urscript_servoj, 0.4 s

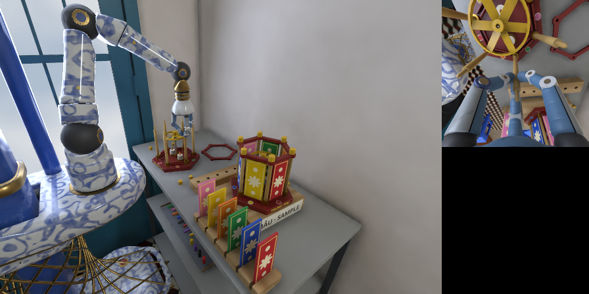R joints -63 17 -67 118 19 57 26, 423 29 175, 0 0 -100, 77 -64 0, 6, tips 0 -10 145, 11 6 146, -10 5 146. Torso joints 478. Base. Camera 55 -745 542, 52 72 -46, 81 -58 2
servoj([-1.1076, 0.3009, -1.1762, 2.0615, 0.3332, 0.9919, 0.4545])
rq_move(244)
set_thumb([0.000, -0.010, 0.145])
set_index([0.011, 0.006, 0.146])
set_middle([-0.010, 0.005, 0.146])
set_torso([0.478])
set_base([0.000, 0.000, 0.0000])

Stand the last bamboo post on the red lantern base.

servoj([-1.0571, 0.3398, -1.1324, 2.0816, 0.3794, 0.9504, 0.4135])
rq_move(255)
set_thumb([0.000, 0.003, 0.138])
set_index([-0.008, -0.004, 0.134])
set_middle([0.009, -0.003, 0.134])
